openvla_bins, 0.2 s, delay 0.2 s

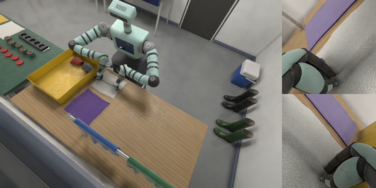R -379 -144 1242, -10 52 85, -50 71 -49, 1, tips 12 35 102, 14 48 104, 4 49 104. L -220 -54 1206, -10 52 85, 51 -70 49, 0, tips 12 -36 102, 17 -48 105, 3 -47 103. Base. Camera 1832, 10 -52 -85

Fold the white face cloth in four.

128 126 125 128 128 128 0 128 128 128 128 128 128 128 128 128 128 127 125 128 128 128 0 128 128 128 128 128 128 128 128 128 128 128 128
